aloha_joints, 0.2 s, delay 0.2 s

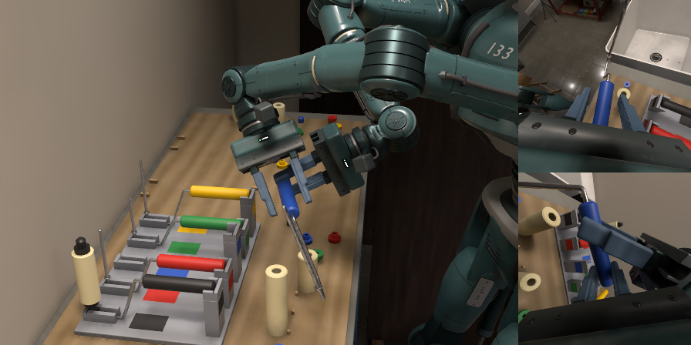R joints 105 -7 -114 107 -142 92 33, 472 87 234, 90 2 -43, 43 0 90, 23. L joints 111 5 -126 70 -67 110 136, 473 153 238, -28 62 -73, 94 1 -34, 48. Torso joints 478. Base. Camera 589 1097 807, -6 -88 -48, -100 8 -2
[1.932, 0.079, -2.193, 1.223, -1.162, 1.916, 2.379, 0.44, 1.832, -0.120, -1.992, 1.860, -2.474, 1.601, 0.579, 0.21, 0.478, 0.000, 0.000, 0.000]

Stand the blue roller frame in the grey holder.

[1.931, 0.077, -2.193, 1.223, -1.161, 1.915, 2.382, 0.07, 1.831, -0.120, -1.992, 1.861, -2.475, 1.601, 0.581, 0.00, 0.478, 0.000, 0.000, 0.000]
